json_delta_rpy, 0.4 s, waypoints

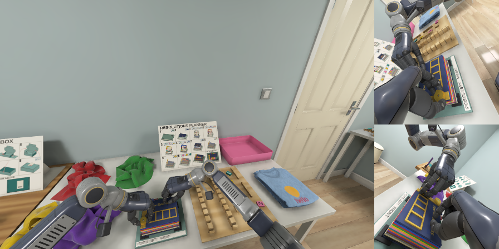R 493 -13 83, 1 44 -90, 0 90 44, 0, tips 16 39 122, 16 59 125, 6 44 74, -10 40 66, -22 39 59. L 439 86 85, 0 1 -100, -26 96 1, 17, tips 18 -30 124, 24 -62 126, 5 -61 124, -10 -41 58, -21 -40 53. Base. Head -12 24. Camera 121 -19 617, 89 -19 -41, -21 -98 0

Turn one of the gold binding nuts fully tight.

{"right": {"position": {"x": -0.8, "y": 1.6, "z": -14.0}, "rotation": {"roll": -0.7, "pitch": 0.4, "yaw": 0.2}, "grip": 0.24, "thumb": {"thumb_x": -0.9, "thumb_y": -25.9, "thumb_z": 4.8}, "index": {"index_x": -0.1, "index_y": 0.2, "index_z": -0.3}, "middle": {"middle_x": -0.2, "middle_y": -0.9, "middle_z": -0.3}, "ring": {"ring_x": 0.2, "ring_y": 0.2, "ring_z": -0.4}, "little": {"little_x": 0.2, "little_y": 0.0, "little_z": 0.0}}, "left": {"position": {"x": 0.5, "y": -1.4, "z": 0.5}, "rotation": {"roll": -0.5, "pitch": 0.2, "yaw": -30.1}, "grip": 0.00, "thumb": {"thumb_x": -2.0, "thumb_y": -23.0, "thumb_z": -8.0}, "index": {"index_x": -2.7, "index_y": 15.3, "index_z": -5.1}, "middle": {"middle_x": 0.1, "middle_y": 9.2, "middle_z": -3.8}, "ring": {"ring_x": 0.1, "ring_y": -0.3, "ring_z": -1.4}, "little": {"little_x": 0.1, "little_y": -1.0, "little_z": -1.5}}, "base": {"forward": -0.1, "left": 0.1, "turn_left": 0.0}, "head": {"pan": 0.0, "tilt": -0.1}}
